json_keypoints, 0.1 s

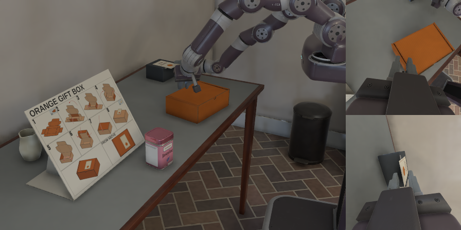R 751 -238 859, 99 -11 -13, 13 -4 99, 28. L 590 200 939, 34 -57 -75, -87 -50 -1, 20. Base. Camera 124 1775 1579, 28 -86 -43, -95 -31 0
{"right": {"points": [632.9, -225.1, 874.5, 748.1, -237.4, 835.2, 754.1, -239.2, 882.7]}, "left": {"points": [549.3, 269.3, 1028.5, 572.4, 190.4, 938.8, 607.1, 210.2, 939.2]}, "base": [0.0, 0.0, 0.000]}

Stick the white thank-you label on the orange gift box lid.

{"right": {"points": [639.7, -225.2, 875.1, 754.9, -237.5, 835.7, 761.0, -239.4, 883.2]}, "left": {"points": [549.4, 269.3, 1028.4, 572.4, 190.3, 938.8, 607.1, 210.1, 939.2]}, "base": [0.0, 0.1, 0.000]}
